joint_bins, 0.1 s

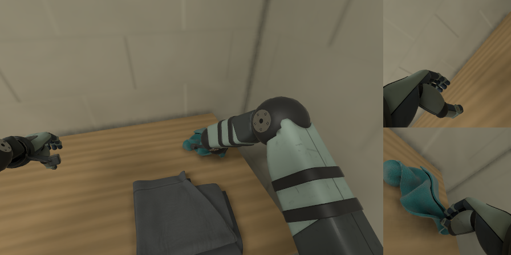R joints 121 9 16 86 42 8 22, 631 -301 53, 13 -12 -98, 76 -62 17, 0, tips 14 39 101, 17 51 106, 4 51 105, -11 45 102. L joints 151 36 31 109 36 8 -26, 585 233 235, 27 -1 -96, -96 2 -27, 50, tips 12 -8 104, 17 -71 105, 3 -71 105, -10 -72 103. Torso joints 659. Base. Head -17 37. Camera 138 -25 605, 76 -23 -61, -29 -96 0

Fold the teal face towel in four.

130 128 128 129 128 127 127 0 128 128 128 128 128 128 128 128 128 128 128 128 128 128 128 128 128 128 128 158 128 128 128 128 128 128 128 128 128 128 128 128 128 128 128 128 128 128
